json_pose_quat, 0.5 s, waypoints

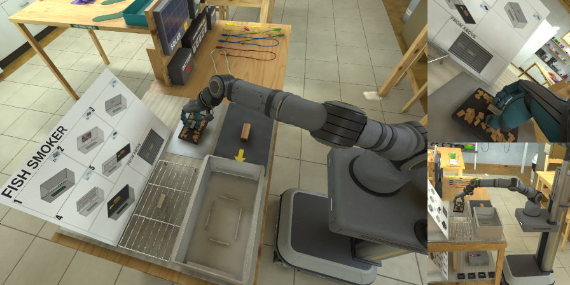R 674 -33 58, 4 10 -99, 99 -15 3, 26, tips 13 20 105, 20 59 106, 6 58 105. Base. Camera 428 431 655, 20 -55 -81, -96 -26 -6
{"arm": {"position": [0.674, -0.033, 0.058], "rotation": [0.024, -0.758, -0.650, -0.050], "gripper": 0.026, "thumb": [0.013, 0.020, 0.105], "index": [0.020, 0.059, 0.106], "middle": [0.006, 0.058, 0.105]}, "base": [0.000, 0.000, 0.000]}

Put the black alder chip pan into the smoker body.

{"arm": {"position": [0.672, -0.034, 0.058], "rotation": [0.024, -0.758, -0.650, -0.054], "gripper": 0.012, "thumb": [0.013, 0.027, 0.105], "index": [0.020, 0.050, 0.106], "middle": [0.006, 0.051, 0.105]}}
